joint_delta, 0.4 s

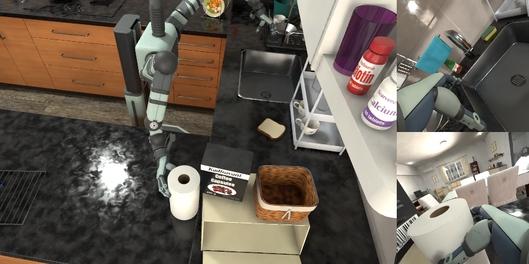R joints 151 35 -73 116 -26 53 71, 291 -712 125, 85 -40 -34, -42 -91 1, 81, tips 13 -20 98, 18 93 102, 3 93 103, -11 91 102. L joints 142 42 39 80 51 -17 -51, 599 347 182, 0 0 -100, -100 0 0, 81, tips 13 10 103, 18 -89 104, 3 -89 105, -11 -90 102. Torso joints 669. Camera 425 -1215 995, -9 66 -75, 99 15 2

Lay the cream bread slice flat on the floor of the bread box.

R509482491505503483506498t500513504i500488505m500492503r500497501
